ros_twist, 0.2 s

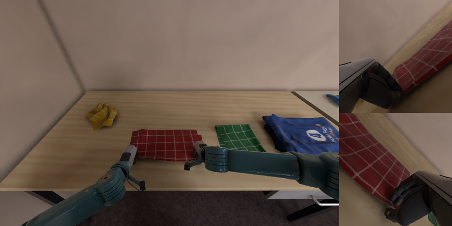R 484 -128 797, 3 -1 -100, 100 0 3, 17, tips 16 32 123, 21 64 125, 4 65 125. L 494 156 801, 44 0 -90, -90 0 -44, 0, tips 11 -43 122, 17 -55 125, 4 -54 124. Base. Head 0 40. Camera 165 0 1342, 77 0 -64, 0 -100 0

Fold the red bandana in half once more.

right_twist: {linear: {x: -0.008, y: 0.000, z: 0.000}, angular: {x: 0.00, y: 0.00, z: 0.00}}
right_gripper: {position: 0.012}
right_thumb: {thumb_x: 0.004, thumb_y: 0.042, thumb_z: -0.010}
right_index: {index_x: 0.000, index_y: -0.021, index_z: -0.004}
right_middle: {middle_x: 0.000, middle_y: 0.000, middle_z: 0.000}
left_twist: {linear: {x: 0.000, y: 0.000, z: 0.000}, angular: {x: 0.00, y: 0.00, z: 0.00}}
left_gripper: {position: 0.000}
left_thumb: {thumb_x: 0.000, thumb_y: 0.000, thumb_z: 0.000}
left_index: {index_x: 0.000, index_y: 0.000, index_z: 0.000}
left_middle: {middle_x: 0.000, middle_y: 0.000, middle_z: 0.000}
cmd_vel: {linear: {x: 0.000, y: 0.000}, angular: {z: 0.00}}
head: {pan: 0.00, tilt: 0.00}
